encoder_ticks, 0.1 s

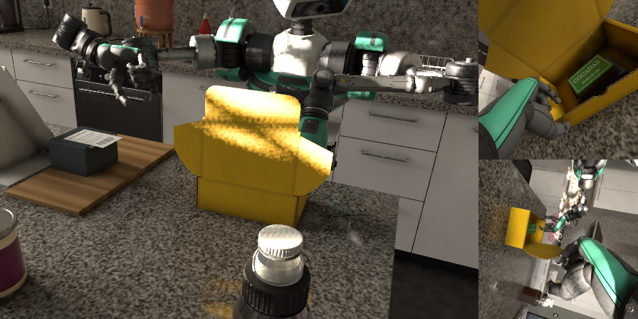R joints 91 49 -61 65 139 -86 -134, 603 -198 224, 57 63 -53, -72 69 5, 24, tips 15 19 124, 15 72 125, 7 44 74, -10 40 66, -21 39 59. L joints 106 53 -97 127 56 -79 80, 479 122 60, 1 1 -100, -100 -3 -1, 24, tips 15 -19 125, 16 -72 125, 6 -44 74, -10 -40 66, -21 -39 59. Torso joints 230. Base. Camera 1342 289 474, -86 -31 -40, -36 93 5
3085,2605,1352,2782,3629,1070,519,24,15,19,124,15,72,125,7,44,74,-10,40,66,-21,39,59,3255,2651,946,3488,2690,1150,2956,24,15,-19,125,16,-72,125,6,-44,74,-10,-40,66,-21,-39,59,230,0,0,2048

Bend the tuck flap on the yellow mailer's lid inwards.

3085,2605,1353,2783,3630,1070,519,22,15,21,124,15,71,125,6,44,74,-10,41,66,-21,39,60,3273,2654,968,3487,2724,1137,2932,21,14,-22,124,15,-72,125,6,-44,74,-10,-40,66,-21,-39,59,230,0,0,2048
